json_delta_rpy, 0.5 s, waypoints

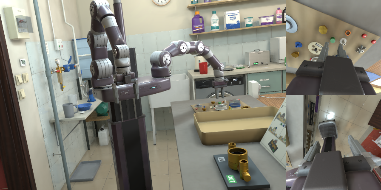R 310 -160 1133, 0 0 -100, 0 -100 0, 94. L -26 714 926, 0 0 -100, 31 95 0, 32. Base. Camera 1479 -624 1394, -89 42 -20, 44 89 -11

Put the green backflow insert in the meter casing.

{"right": {"position": {"x": -0.1, "y": 0.2, "z": 0.0}}, "left": {"position": {"x": -4.7, "y": -0.7, "z": -5.6}, "rotation": {"roll": 0.0, "pitch": 0.1, "yaw": 13.5}}, "base": {"forward": 0.1, "left": 0.0, "turn_left": 0.0}}
